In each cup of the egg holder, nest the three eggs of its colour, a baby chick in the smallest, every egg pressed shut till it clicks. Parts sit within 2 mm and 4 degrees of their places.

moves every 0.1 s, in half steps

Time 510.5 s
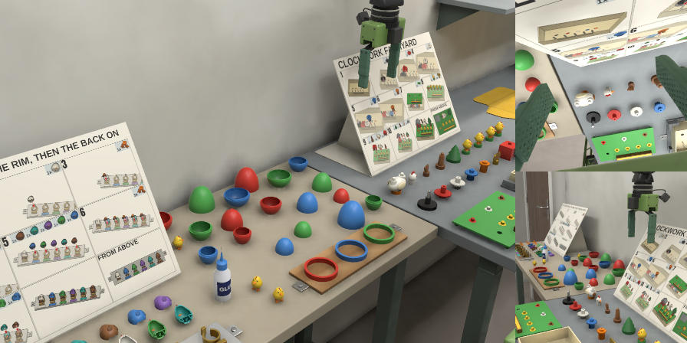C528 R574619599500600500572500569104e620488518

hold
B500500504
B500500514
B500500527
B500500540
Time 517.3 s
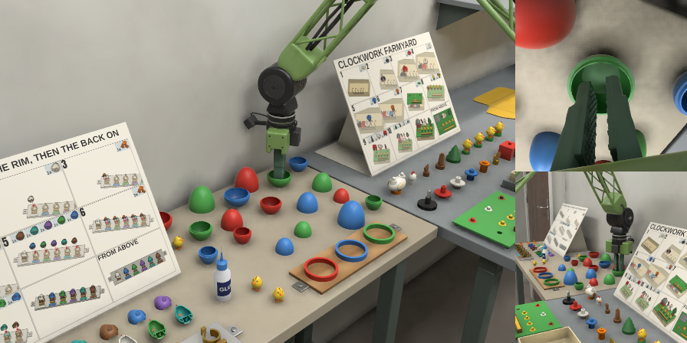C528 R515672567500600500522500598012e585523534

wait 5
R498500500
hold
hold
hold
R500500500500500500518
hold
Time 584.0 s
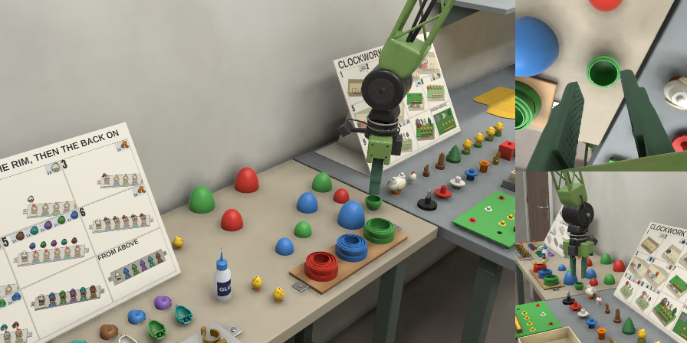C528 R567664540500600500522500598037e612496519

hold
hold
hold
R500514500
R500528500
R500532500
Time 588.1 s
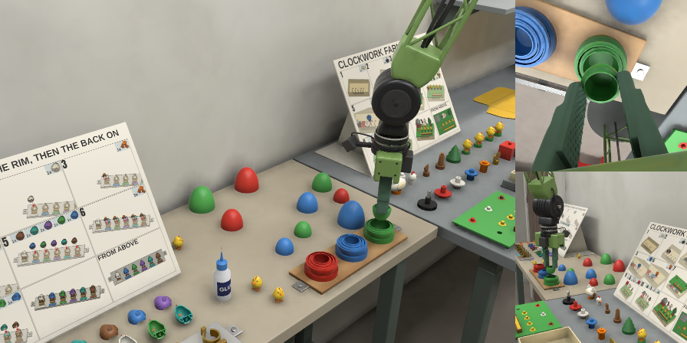C528 R565658510500600500522500598032e613491499

R500534498
R502530498
R500526500
R500518500
R500512500
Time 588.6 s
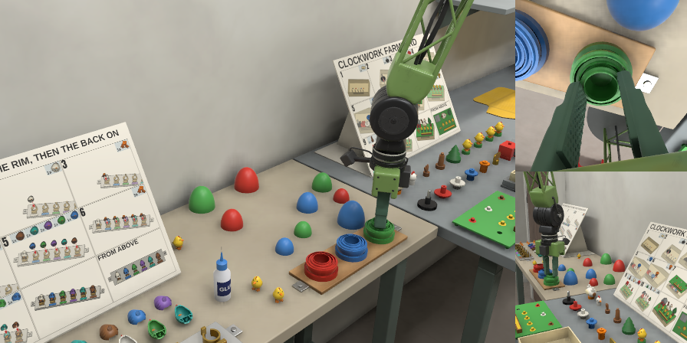C528 R564666510500600500522500598032e607496500

R500506500
R500504500
R500502500
hold
hold
R500500500500500500515
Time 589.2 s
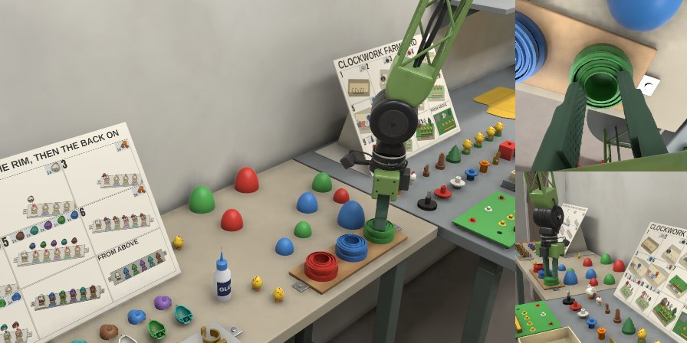C528 R565667510500600500522500598032e606496500

R500500500500500500505
hold
hold
R500498500
R500494500
R496490496500502500500
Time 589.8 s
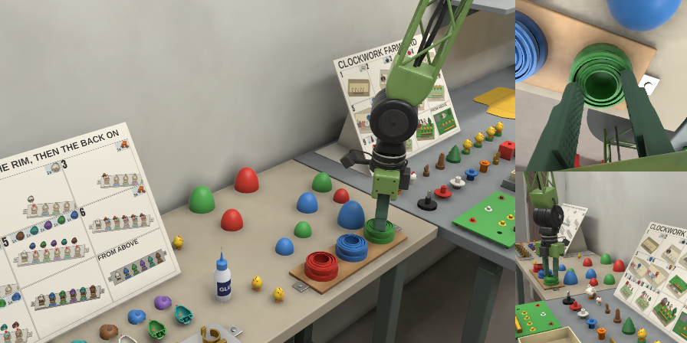C528 R565667510500600500522500598037e606496500

R489488491500506500500
R477488477500510500500
R462490464500516500500
R447492451500524500500
R436494442500528500500
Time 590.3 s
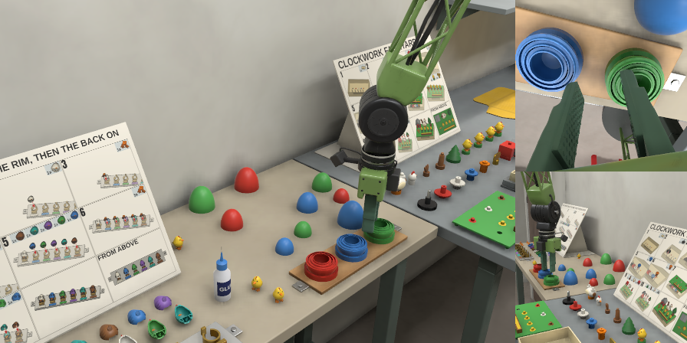C528 R556664502500600500535500594037e605496494

R430496434500530500500
R428498432500530500500
R428500434500530500500
R430500434500530500500
R430500434500530502500
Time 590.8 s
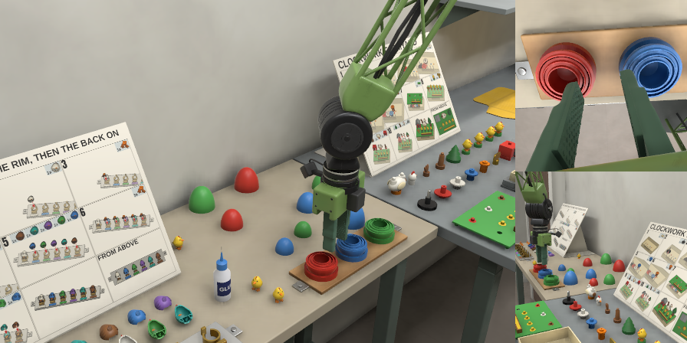C528 R537663484501600501560499580037e596501482

R428500432498530502500
R428502432498530500500
R428502434500530500500
R436502440500526502500
R447502451500522502500
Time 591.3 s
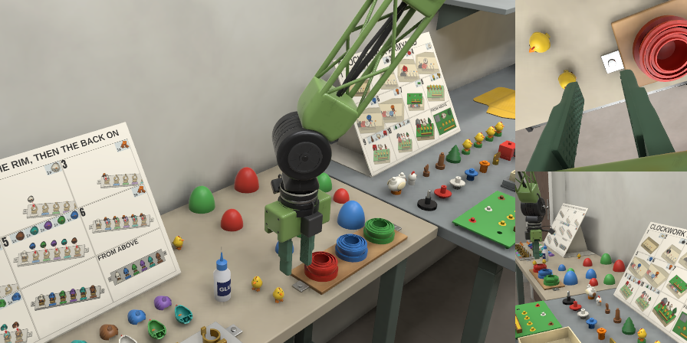C528 R519663467501600501579499562037e587509471

R464502464500516502500
R477502477498510502500
R487500489498506500500
hold
R498502498
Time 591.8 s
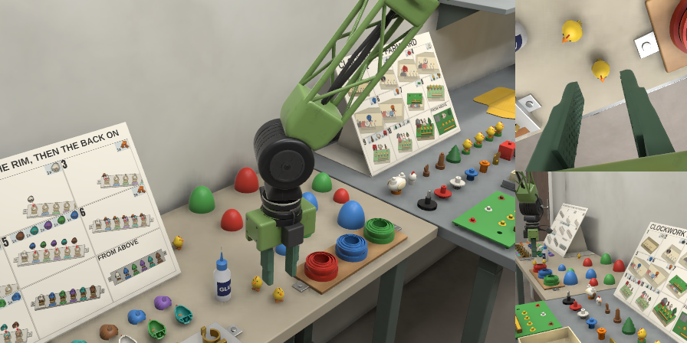C528 R511664460501600500585499552037e584512467

hold
hold
R500500500500500500487
hold
hold
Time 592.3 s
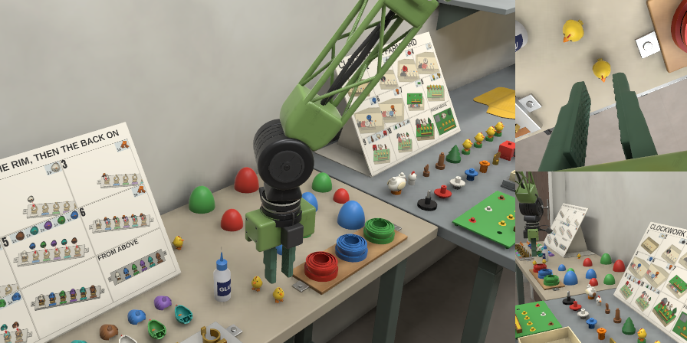C528 R511664460500600500585500552024e584512467

hold
R500504500500504500500
R500514502500510500500
R500522502500512500500
R500528500500512500500
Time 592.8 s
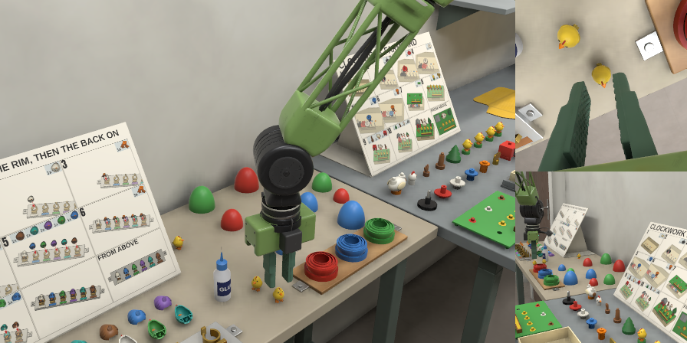C528 R511667460500600500589500546024e583513467

R500526500500510500500
R500520500
R502512500
R500508500
R500506500
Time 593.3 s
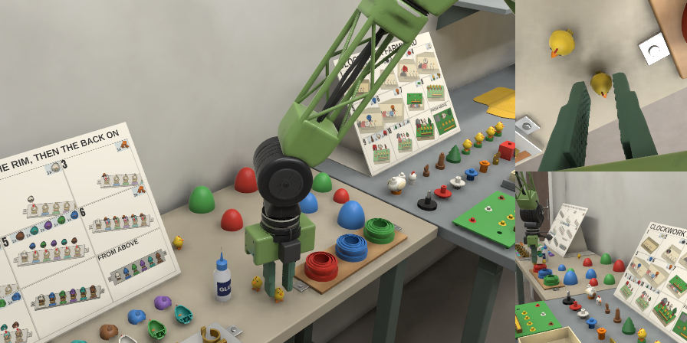C528 R511672460501600500590500543024e580516467

hold
hold
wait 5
R500500500500500500486
hold
hold
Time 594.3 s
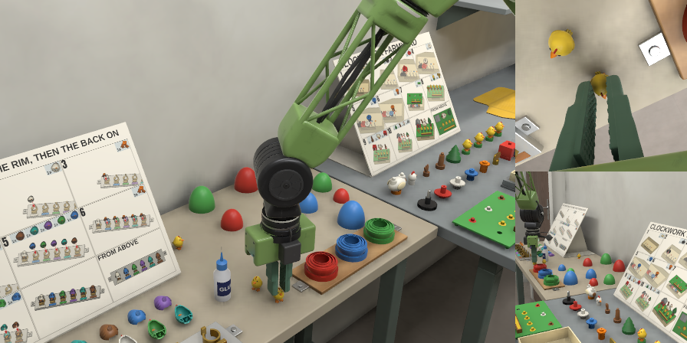C528 R511672460500600500590500543012e580516467

hold
R500498500
R500492500
R500482500500498502497
R502468502500494502500
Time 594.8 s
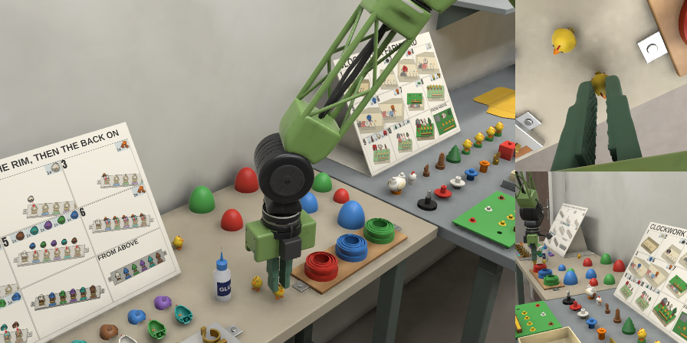C528 R511669460500600500590500544007e581515467

R513456511500488500500
R530448526502482500503
R549456545502478500500
R564472560500476500500
R566490562500476500500
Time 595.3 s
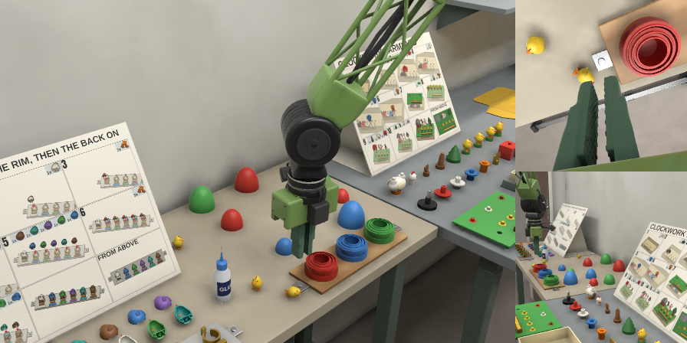C528 R523659471499600500580500560009e593504473

R559496552500480500500
R542498537502486500500
R526502524502490498500
R515506511
R506514506
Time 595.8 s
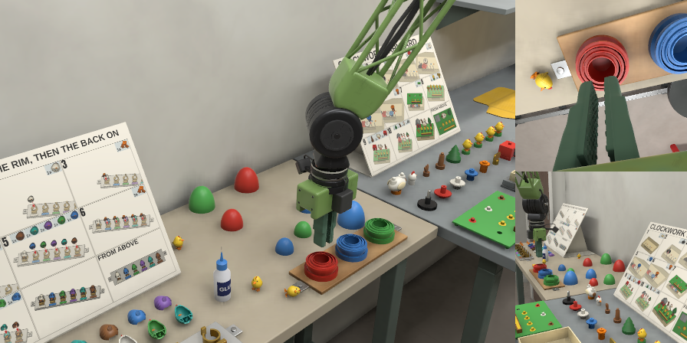C528 R532659479499600501573500568009e598500478

R500524502500500500500
R498530500
R500528500
R502522500
R500516500
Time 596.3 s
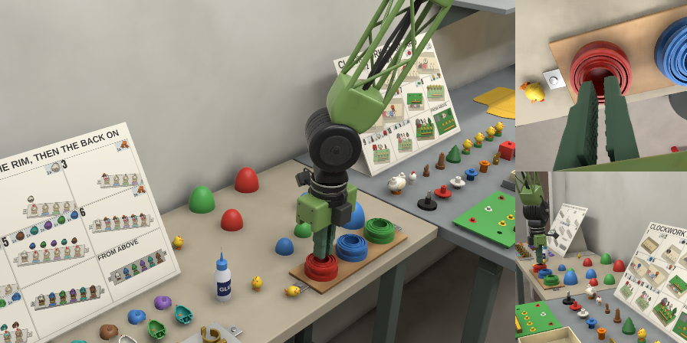C528 R532666479500600501573500568009e593504479

R498510500
hold
hold
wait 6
R500492500
R500482500500498500500
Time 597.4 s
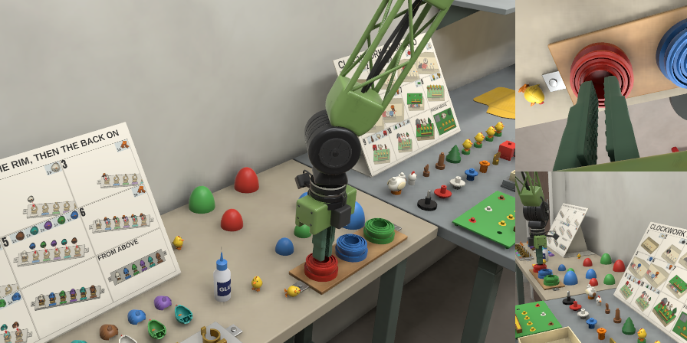C528 R532667479500600501573500568009e592504479

R500480498500494500500
R498484496500486500500
R494488492500478500500
R489488489500472500500
R485492485500468500500
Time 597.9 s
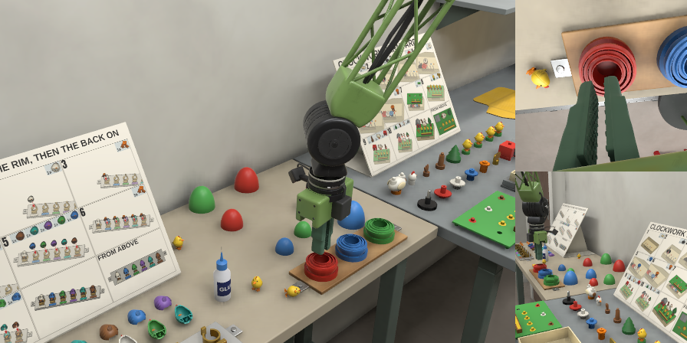C528 R530662477499600501561500579009e595502478

R483496483500464500500
R483498481500464500500
R485498481500464500500
R485498483500464500500
R483500483500464500500
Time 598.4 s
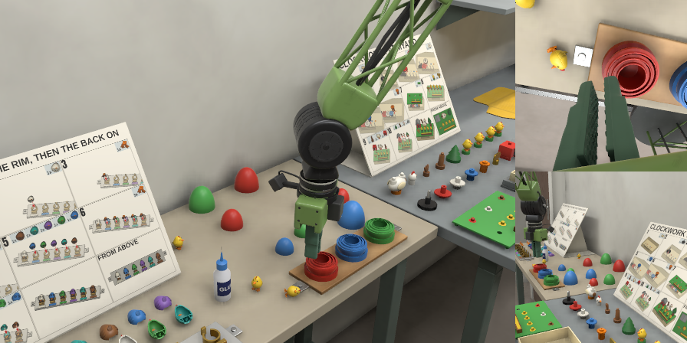C528 R526661473499600501534500594009e593504475

R481500481500464500500
R483500481500464500500
R485502481500466498500
R483504481500466498500
R483508483500464500500
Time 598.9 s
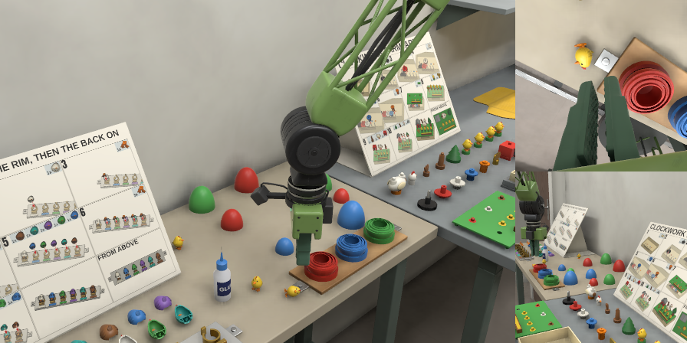C528 R521662467500600501497499600009e591506472

R485510485500464500500
R487514487500464500500
R487516489498466500500
R492516493498472500500
R498516494500478500500
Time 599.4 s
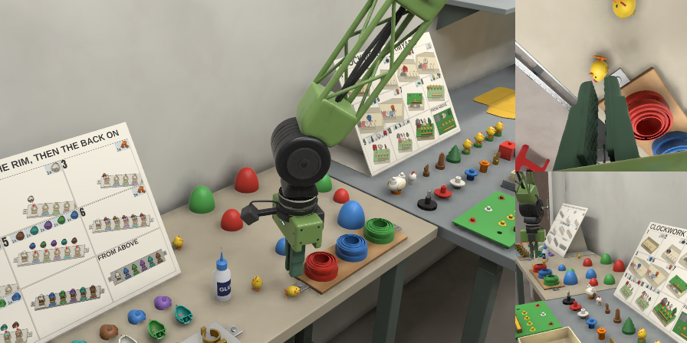C528 R518665464500600500465500594009e587509470

R500512496500484500500
R500506500500490500500
hold
hold
hold
R500500500500500500523
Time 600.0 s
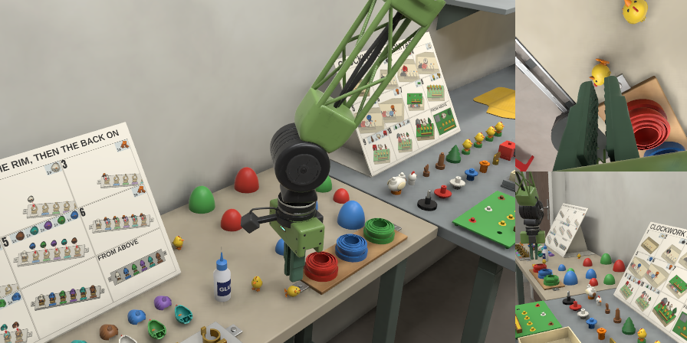C528 R518667464500600500457500590009e586510469

hold
hold
hold
hold
hold
R500506500
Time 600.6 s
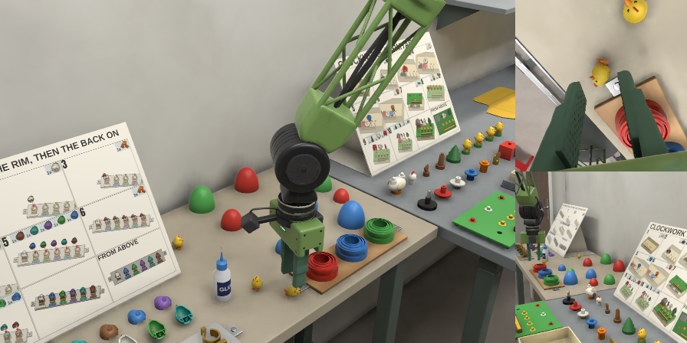C528 R518667464500600500457500590032e586510469

R500514500
R500522500
R500528500
R500530500
R500524500
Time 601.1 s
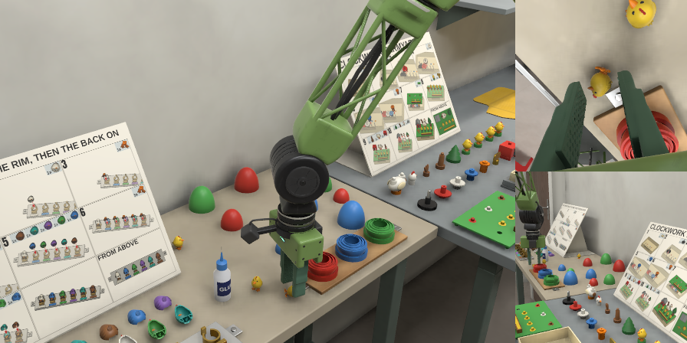C528 R518672464500600500457500590032e582514469

R500514498
R498508498
R498504500
hold
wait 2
R500500500500500500486
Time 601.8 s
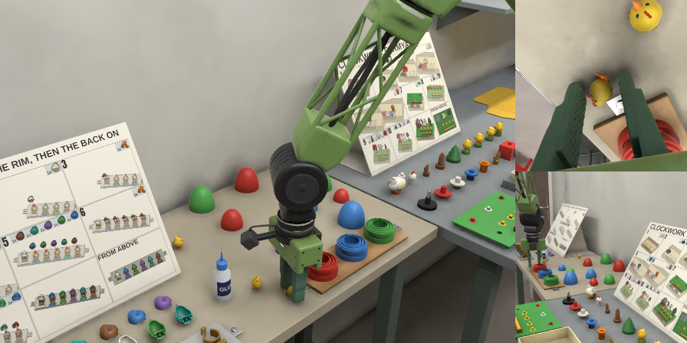C528 R517675463500600500457500590032e580515469

hold
hold
hold
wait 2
R500498500
R500494500
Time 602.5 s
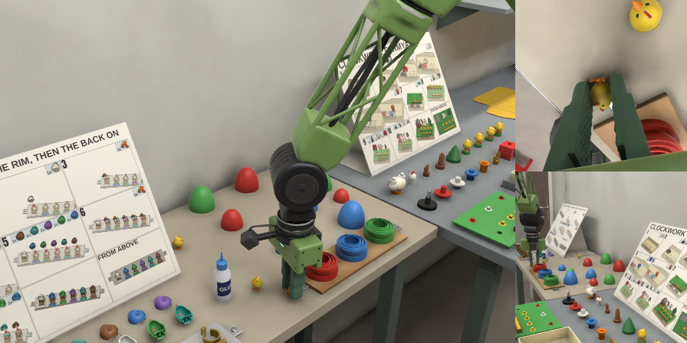C528 R517675463500600500457500590019e580515469

R500486500500502500500
R500476502500506500500
R495466510500512500500
R485458523500518500500
R474464538500522500500
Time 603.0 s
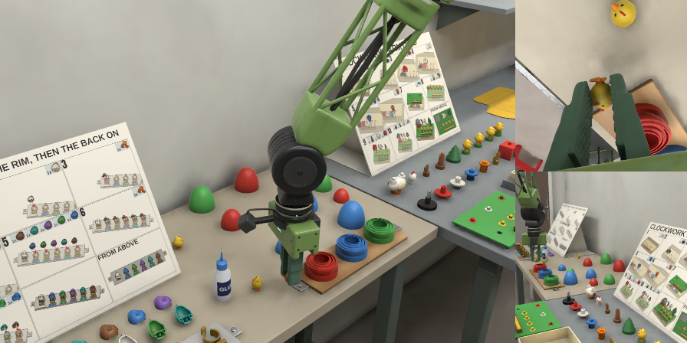C528 R517669465500600500463500593019e584511471

R465478554500526500500
R460496563500528500500
R460514563500530500500
R467530550500526500500
R480540531500520500500
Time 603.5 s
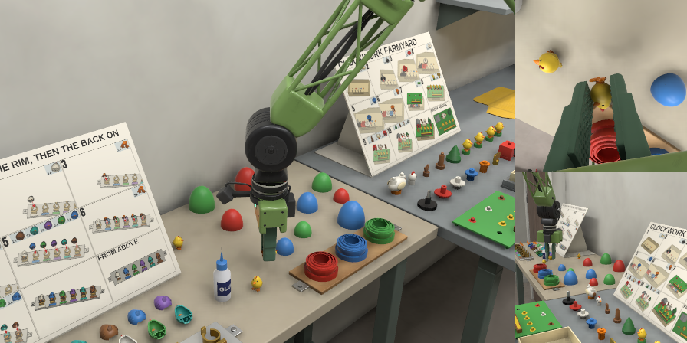C528 R506668481500600500491500600019e579516480

R491534515502516502500
R496524506502510502500
R498512502500504500500
R500506500500502500500
hold
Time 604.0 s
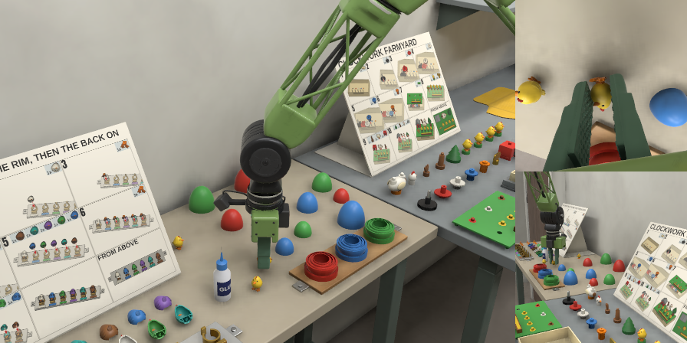C528 R505674483500600500499500600019e576519482

hold
hold
hold
R500494500500502496500
R502488500499504492500
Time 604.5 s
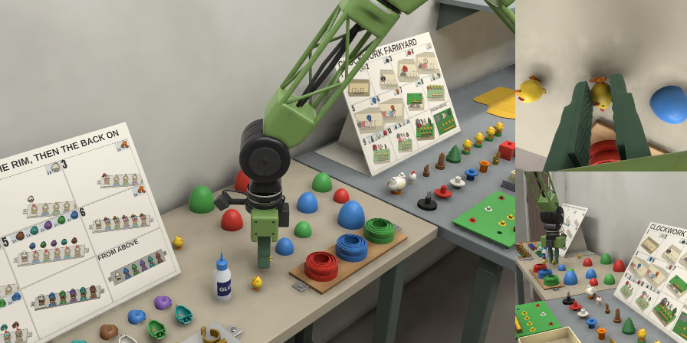C528 R505673483502600500500500600019e576519481

R504484500499508486500
R508482499499512480500
R508478499498514474500
R510472499498516470500
R510472497496518470500
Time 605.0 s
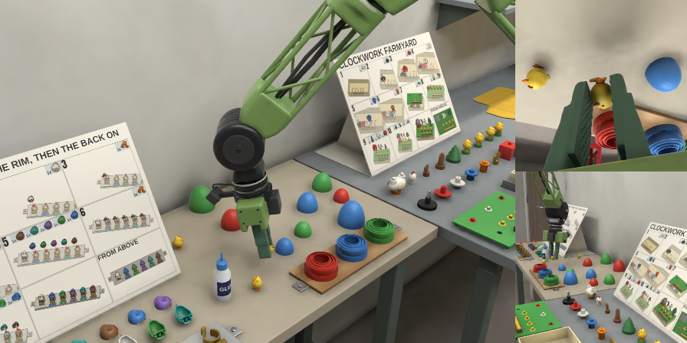C528 R507667483524597497513500599019e573522482

R510470497494518468500
R508468497494518468500
R508470496494516468500
R510468493492516468500
R508468494490518469500
